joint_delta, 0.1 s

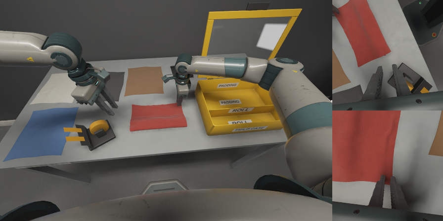R joints 76 31 -90 99 -103 84 -21, 597 -130 867, 0 0 -100, 100 0 0, 15. L joints 109 48 -109 131 -83 71 -27, 464 184 1024, 1 -13 -99, -95 29 -5, 26. Torso joints 744. Base. Head -6 54. Camera 129 -7 1459, 58 -6 -82, -10 -100 0

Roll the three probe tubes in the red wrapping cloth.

R517511509544516522530504 L468420481458459500642500 B500500500
